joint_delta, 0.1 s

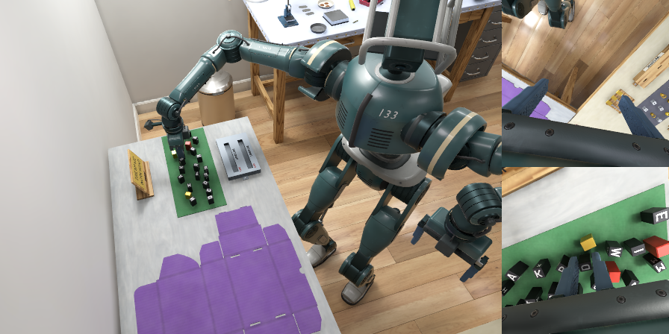R joints 92 71 -107 82 -88 75 43, 457 -485 29, 0 -1 -100, -54 -84 1, 21. L joints 15 109 4 128 117 -94 37, 292 356 241, 0 0 -100, 0 100 0, 110. Torso joints 393. Base. Camera 835 390 1031, -40 -50 -77, -75 66 -4

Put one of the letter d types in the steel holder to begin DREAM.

R500500500500500500500488 B500500500
